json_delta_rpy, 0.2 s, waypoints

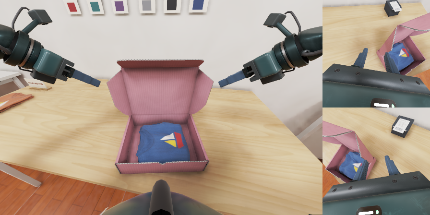R 445 -217 1045, 57 43 -70, 61 -79 1, 49. L 435 222 1050, 57 -42 -70, -60 -80 -1, 48. Base. Head 0 38. Camera 116 0 1190, 79 0 -62, 0 -100 0

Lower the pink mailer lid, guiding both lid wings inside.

{"right": {"position": {"x": 3.4, "y": -0.6, "z": -4.9}, "rotation": {"roll": -0.6, "pitch": 1.8, "yaw": -8.7}}, "left": {"position": {"x": 3.6, "y": 0.5, "z": -4.9}, "rotation": {"roll": 0.6, "pitch": 2.2, "yaw": 8.7}, "grip": 0.43}, "head": {"pan": 0.0, "tilt": 0.2}}
